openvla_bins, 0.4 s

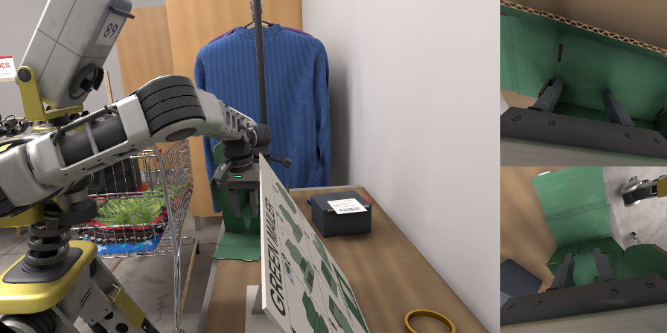R -10 111 900, 12 92 38, -96 2 26, 34. L 19 115 1070, -1 96 28, -22 28 -94, 70. Base. Camera 423, -7 -96 -27

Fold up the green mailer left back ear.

128 131 129 128 127 132 48 128 128 128 128 128 128 162 128 128 128
